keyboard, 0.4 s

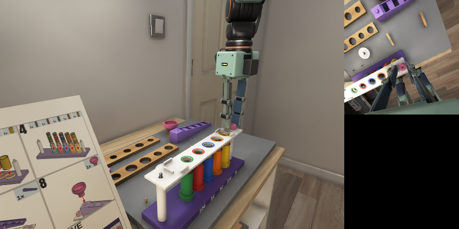R 165 187 508, -1 100 -1, 82 1 58, 31. Base. Camera 345, 0 32 95, 100 1 0

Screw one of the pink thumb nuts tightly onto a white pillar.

> d1 r1 q51 j1
